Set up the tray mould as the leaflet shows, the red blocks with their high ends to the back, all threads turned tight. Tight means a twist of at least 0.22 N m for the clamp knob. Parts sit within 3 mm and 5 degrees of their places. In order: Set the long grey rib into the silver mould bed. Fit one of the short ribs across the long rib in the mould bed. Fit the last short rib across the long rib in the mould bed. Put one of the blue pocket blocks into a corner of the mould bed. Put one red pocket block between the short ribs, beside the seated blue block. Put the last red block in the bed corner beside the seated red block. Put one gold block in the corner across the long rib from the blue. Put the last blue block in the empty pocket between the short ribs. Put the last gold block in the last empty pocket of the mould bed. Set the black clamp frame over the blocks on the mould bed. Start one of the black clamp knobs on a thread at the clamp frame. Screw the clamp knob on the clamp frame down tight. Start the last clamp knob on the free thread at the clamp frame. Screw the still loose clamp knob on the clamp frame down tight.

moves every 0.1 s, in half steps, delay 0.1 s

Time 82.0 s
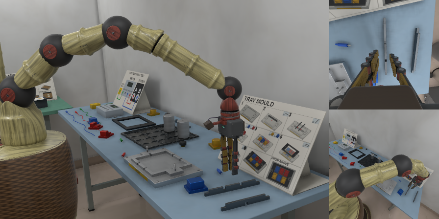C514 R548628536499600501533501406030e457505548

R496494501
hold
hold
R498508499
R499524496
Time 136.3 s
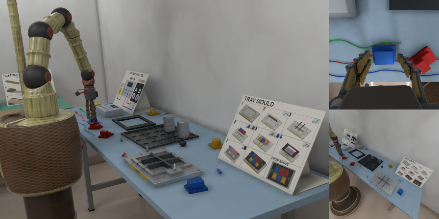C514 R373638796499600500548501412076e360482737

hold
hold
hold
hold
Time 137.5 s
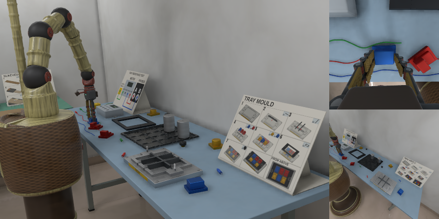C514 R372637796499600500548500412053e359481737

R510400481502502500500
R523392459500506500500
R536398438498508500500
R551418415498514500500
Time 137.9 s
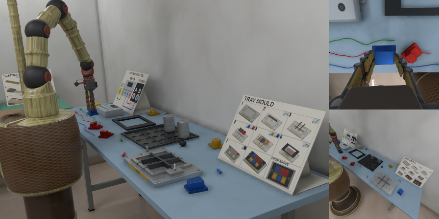C514 R375620792499600501547501412053e358470725

R560440401498520500500
R566464389498526500500
R567478387498530499500
R569490384498532499500
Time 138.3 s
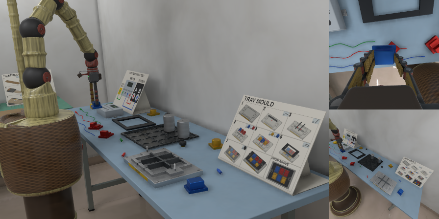C514 R387607774498600501535502406053e360460707

R569496384498534499500
R569498384498536499500
R569498384498536499500
R570498384498534499500
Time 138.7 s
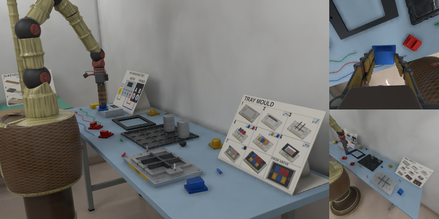C514 R401606751498600502511502401053e363456694

R570498384496534499500
R570498382496536499500
R568498382498536499500
R568498382498536499500
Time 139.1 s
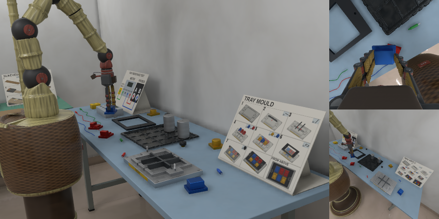C514 R416606727498600501486501401053e367455685

R569498384496536499500
R570498384496534499500
R570498384496534499500
R570496382498536499500
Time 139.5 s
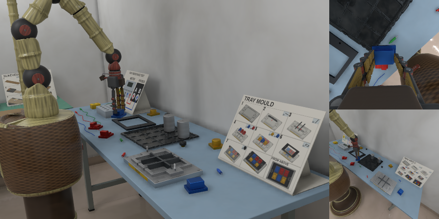C514 R430607704498600502462501407053e372455677

R570496382498536499500
R570498382498536499500
R568498382496534499500
R569498384496534499500
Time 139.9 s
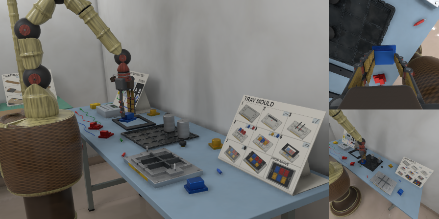C514 R445607681498600502440501420053e380457670

R569498384496536499500
R569498384498534499500
R569496384498532499500
R569498384498528499500
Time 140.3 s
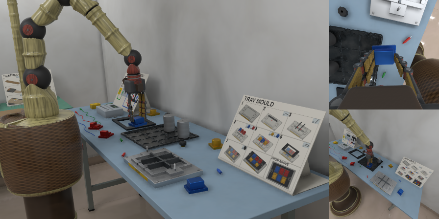C514 R460607657498600502423500437053e390460661

R569502384496524499500
R569510386498518499500
R566518391498512499500
R558532401498508499500
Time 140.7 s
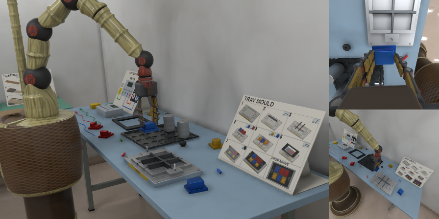C514 R474609634498600502413499451053e401467650

R548542418
R530552447
R516554471
R504544491
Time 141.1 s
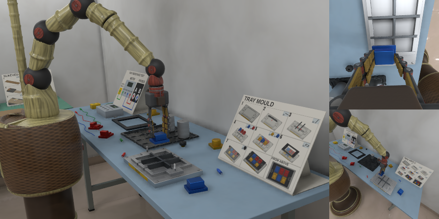C514 R485618617498600501411499454053e412477641

R500530498
R498512500
hold
hold
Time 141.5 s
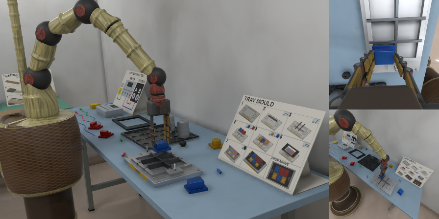C514 R485625616499600501411499454053e415481639

hold
hold
R499496502
R497494505
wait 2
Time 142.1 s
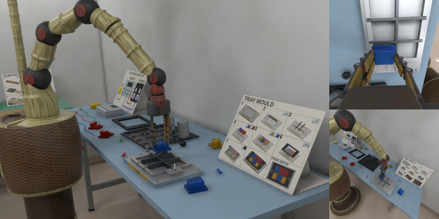C514 R486625616499600501411499454053e415481639

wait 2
R498496500
R498498499501500498500
R497500497
R495504497501500498500
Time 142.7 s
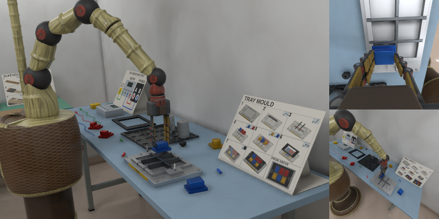C514 R486626616499600501411500454053e415481639

R496506501
R497506503
R499504502
R498504500
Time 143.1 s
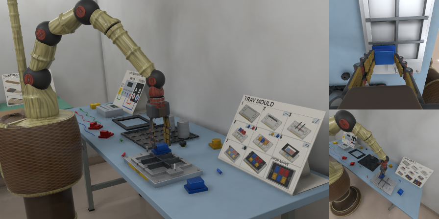C514 R485628615500600502411501454053e416482638

R498506500
R496506501
R496506501
R496504501
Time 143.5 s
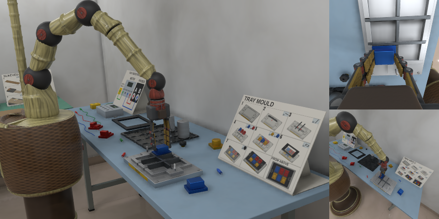C514 R485630615500600502411501454053e416484638

R498504500
R499504502
R497506503
R496506501
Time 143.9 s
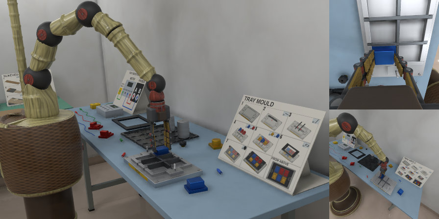C514 R485632615500600502411501454053e417485638

R496504501
R498494500
hold
hold
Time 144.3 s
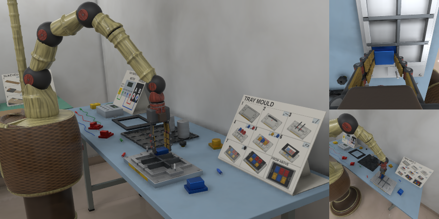C514 R485633615500600501411501454053e418486638

hold
R497494503
hold
R497496503500500500510
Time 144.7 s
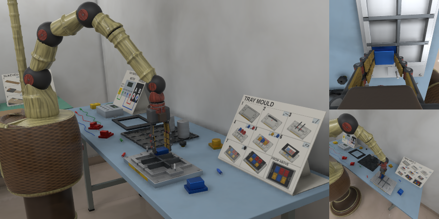C514 R485633615500600502411501454053e418486638

R498496500500500500509
hold
hold
hold
hold
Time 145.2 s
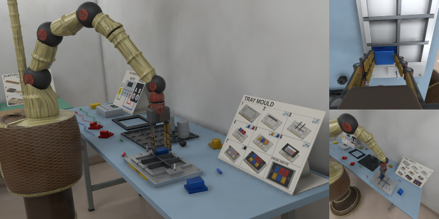C514 R485633615500600501411501454057e418486638

hold
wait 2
R497496503
R496496501
hold
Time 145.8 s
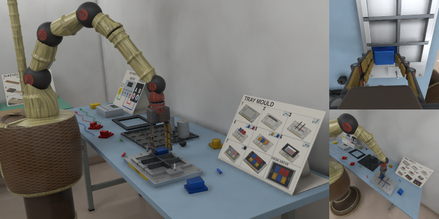C514 R485633615500600501411501454062e418486638

hold
hold
R496478501
R497458503500500500487
R495440505
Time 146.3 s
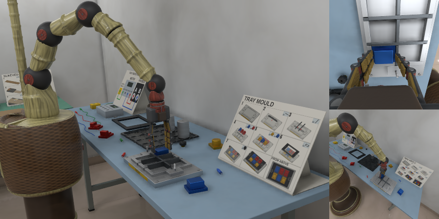C514 R485631615500600501411501454062e417485638

R487434515
R470438536500498500500
R451446561500496500500
R434460584500490502500
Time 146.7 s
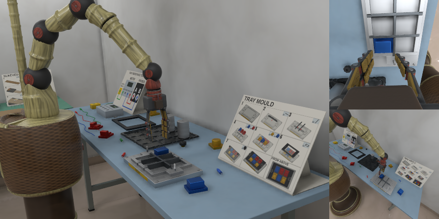C514 R481619620501600501412501453058e410476642

R425472597500486502500
R422484601500482502500
R420490602500478502500
R420494602502476501500
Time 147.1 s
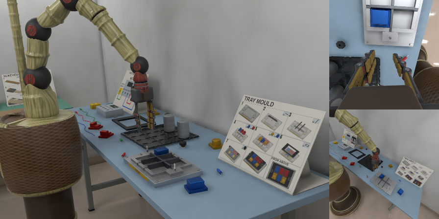C514 R466614640500600501417501444049e399466652

R420496602502476501500
R418498602502478501500
R418496604500478502500
R418496604502476501500
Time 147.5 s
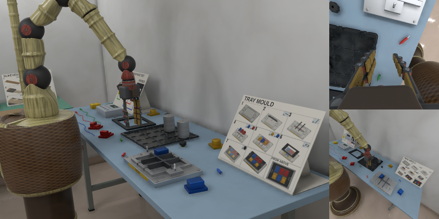C514 R450613661500600500427500431049e388461662

R418498604502476501500
R420498602502478501500
R420498602502478501500
R420498602502476501500
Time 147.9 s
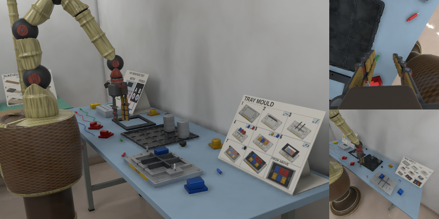C514 R433613682500600500440500420049e377457670

R420500602502476501500
R420504602503478503500
R421510600505480503500
R430520591504486501500
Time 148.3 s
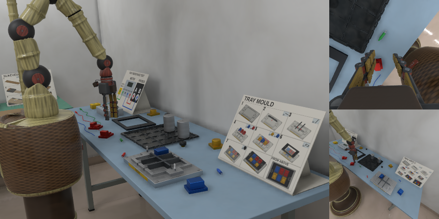C514 R417614703500600499453499412049e369455677

R437528579504490501500
R451536559
R466540539505498503500
R482536521
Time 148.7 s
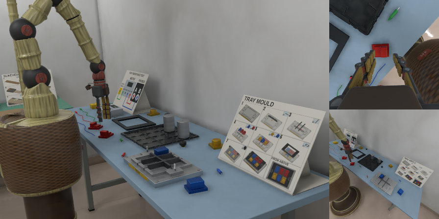C514 R405620718500600499459499409049e368457686

R492526508
R498512500
hold
hold
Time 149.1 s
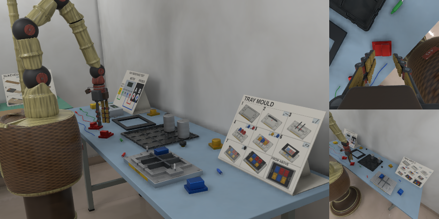C514 R404625719499600500459500409049e371461690

hold
hold
hold
R501498498
R501498496
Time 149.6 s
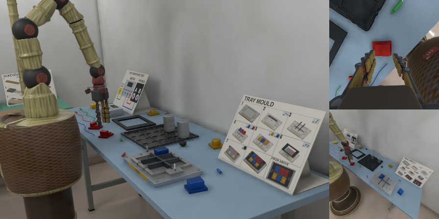C514 R404625719499600501459500409049e371461690

hold
R499498496
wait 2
R501514494
R502530489
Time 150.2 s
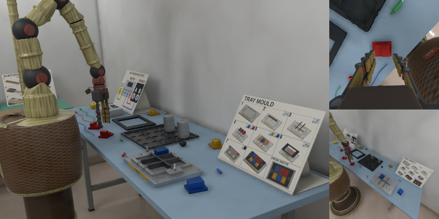C514 R404626719499600501459500409049e372461690

R499546488
R500548492
R499540494
R499524496
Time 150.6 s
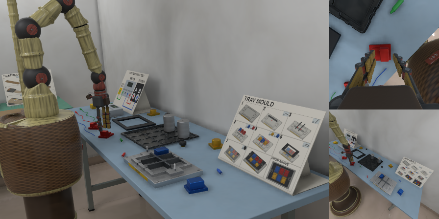C514 R404634718499600501459500409049e378466694

R498510499
hold
hold
R500496498500500500466
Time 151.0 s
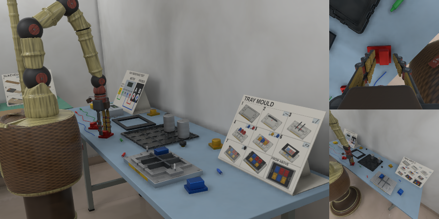C514 R404638717499600501459500409049e380469696

hold
hold
hold
hold
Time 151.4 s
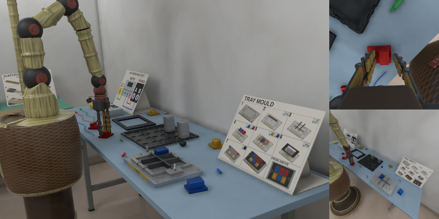C514 R404638718499600500459500409049e380469696

hold
hold
hold
hold
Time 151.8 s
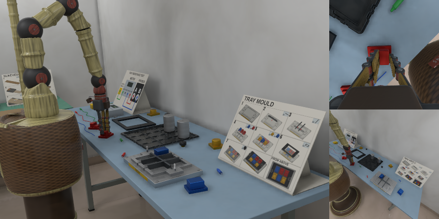C514 R404638718499600500459500409027e380469696

hold
hold
hold
hold
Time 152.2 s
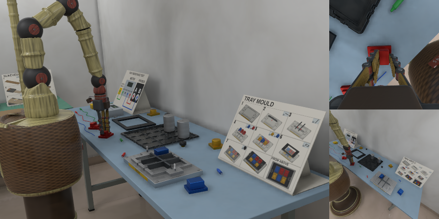C514 R404638718499600500459500409026e380469696

hold
R499478496
R501456496
R506424492500498500500
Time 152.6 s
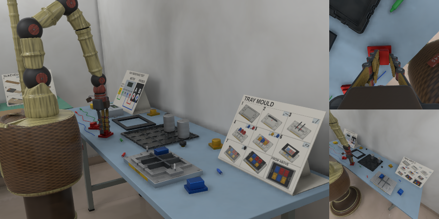C514 R404636717499600501459500409026e380468696

R510406481500496500500
R528396462500486500500
R543404440498474500500
R561424421498458500500
